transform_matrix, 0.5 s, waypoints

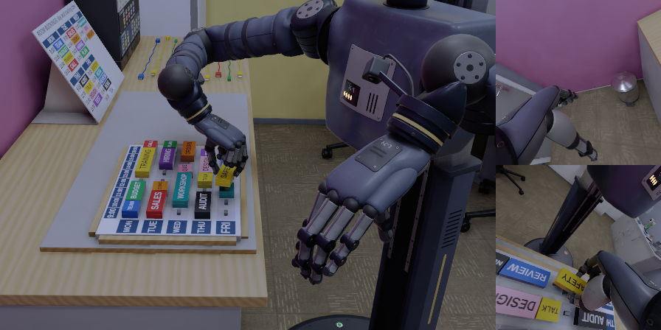R 307 -192 77, 0 0 -100, -78 63 0, 16, tips 15 25 124, 15 67 125, 6 45 63, -10 43 56, -22 42 51. L 440 359 277, 0 0 -100, -100 0 0, 96, tips 15 12 123, 21 -106 124, 4 -106 125, -13 -107 122, -28 -104 102. Base. Camera 790 743 638, -44 -77 -46, -88 48 3
right matrix: -0.630 -0.777 -0.001 0.307 -0.777 0.630 -0.003 -0.192 0.003 -0.002 -1.000 0.077; gripper: 0.016; thumb: 0.015 0.025 0.124; index: 0.015 0.067 0.125; middle: 0.006 0.045 0.063; ring: -0.010 0.043 0.056; little: -0.022 0.042 0.051
left matrix: 0.001 -1.000 -0.001 0.440 -1.000 -0.001 0.001 0.359 -0.001 0.001 -1.000 0.277; gripper: 0.096; thumb: 0.015 0.012 0.123; index: 0.021 -0.106 0.124; middle: 0.004 -0.106 0.125; ring: -0.013 -0.107 0.122; little: -0.028 -0.104 0.102
base: 0.000 0.000 0.000

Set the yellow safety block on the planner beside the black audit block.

right matrix: -0.463 -0.887 0.005 0.341 -0.887 0.463 -0.001 -0.124 -0.001 -0.005 -1.000 0.070; gripper: 0.001; thumb: 0.016 0.038 0.121; index: 0.017 0.055 0.121; little: -0.021 0.041 0.052
left matrix: 0.001 -1.000 -0.001 0.440 -1.000 -0.001 -0.001 0.360 0.001 0.001 -1.000 0.276
